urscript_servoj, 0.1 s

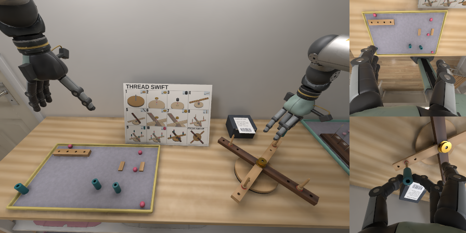R joints 120 34 -133 65 -77 35 -4, 634 -376 185, -2 3 -100, -50 86 3, 15, tips 0 -18 144, 23 77 145, 0 16 146, -23 78 145. L joints -15 143 25 102 -76 49 -142, 470 366 355, 0 0 -100, 0 -100 0, 126, tips 0 76 145, 23 -74 147, 0 -74 147, -23 -74 147. Torso joints 725. Base. Camera 140 10 612, 77 9 -64, 11 -99 0
servoj([2.0878, 0.5876, -2.3257, 1.1361, -1.3477, 0.6024, -0.0750]) # right
rq_move(224) # right
set_thumb([0.000, -0.018, 0.144]) # right
set_index([0.023, 0.077, 0.145]) # right
set_middle([0.000, 0.016, 0.146]) # right
set_ring([-0.023, 0.078, 0.145]) # right
servoj([-0.2579, 2.5028, 0.4340, 1.7877, -1.3257, 0.8633, -2.4716]) # left
rq_move(0) # left
set_thumb([0.000, 0.076, 0.145]) # left
set_index([0.023, -0.074, 0.147]) # left
set_middle([0.000, -0.074, 0.147]) # left
set_ring([-0.023, -0.074, 0.147]) # left
set_torso([0.725])
set_base([0.000, 0.000, 0.0000])

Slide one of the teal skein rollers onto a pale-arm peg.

servoj([2.0830, 0.5876, -2.3256, 1.1342, -1.3442, 0.6008, -0.0750]) # right
rq_move(253) # right
set_thumb([0.000, -0.003, 0.139]) # right
set_middle([0.000, -0.005, 0.137]) # right
set_base([0.000, 0.000, 0.0002])
